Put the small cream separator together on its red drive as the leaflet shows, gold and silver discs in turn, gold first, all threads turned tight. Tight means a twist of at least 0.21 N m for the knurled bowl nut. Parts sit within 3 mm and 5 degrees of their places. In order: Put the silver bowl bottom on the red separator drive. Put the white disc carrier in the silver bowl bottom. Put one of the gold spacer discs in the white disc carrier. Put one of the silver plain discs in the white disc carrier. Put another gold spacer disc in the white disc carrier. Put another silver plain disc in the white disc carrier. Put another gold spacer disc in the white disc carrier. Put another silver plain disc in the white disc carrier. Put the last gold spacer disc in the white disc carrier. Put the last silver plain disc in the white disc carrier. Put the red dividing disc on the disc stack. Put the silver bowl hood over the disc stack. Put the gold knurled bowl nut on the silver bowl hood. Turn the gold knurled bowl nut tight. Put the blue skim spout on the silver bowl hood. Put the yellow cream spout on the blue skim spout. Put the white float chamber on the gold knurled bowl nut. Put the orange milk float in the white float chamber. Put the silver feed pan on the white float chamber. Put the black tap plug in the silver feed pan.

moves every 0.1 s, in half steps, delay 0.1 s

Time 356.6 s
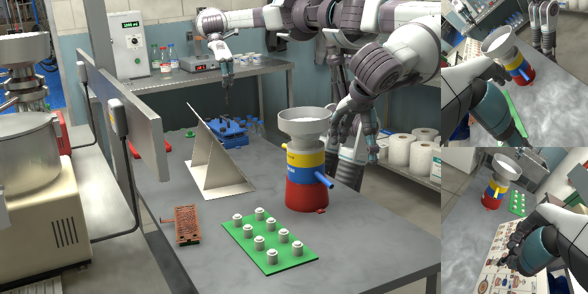C520 R500590704500600500515500401012t521540653i533572655m509572654e494540845 L577601516500600500524500403119t521522647i530363649m505362650e667535553

R549476406
R550474407
R552476408
R550476407e437492373
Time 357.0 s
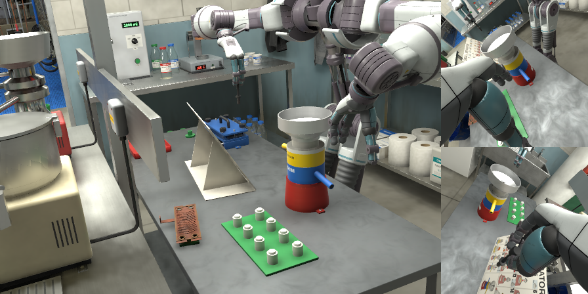C520 R511584684500600500515500401012t521540653i533572655m509572654e476541822 L577601516500600500524500403119t521522647i530363649m505362650e667535553

R550476404e444486368
R550476404
R551476405
R550476407
